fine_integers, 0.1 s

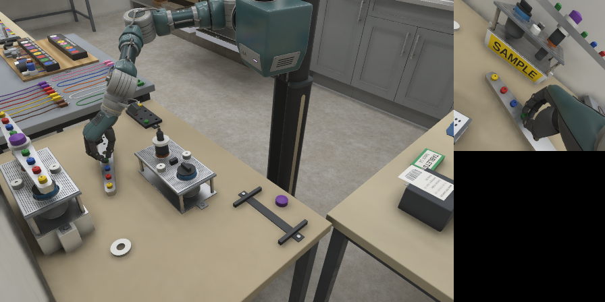R 629 56 838, -1 -1 -100, 98 22 -1, 3, tips 15 40 123, 24 59 126, 6 57 125, -10 42 59, -21 41 54. Base. Camera 666 937 1458, -36 -71 -60, -89 46 -1
62875,5625,83827,-19610,-24527,177,301,1500,3966,12299,2423,5860,12551,604,5674,12508,-990,4201,5910,-2115,4056,5364,0,0,0

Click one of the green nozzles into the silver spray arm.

62709,5645,83672,-19571,-24509,253,0,1500,4066,12299,2423,5760,12551,604,5574,12508,-1010,4182,5921,-2100,4052,5410,0,-4,3
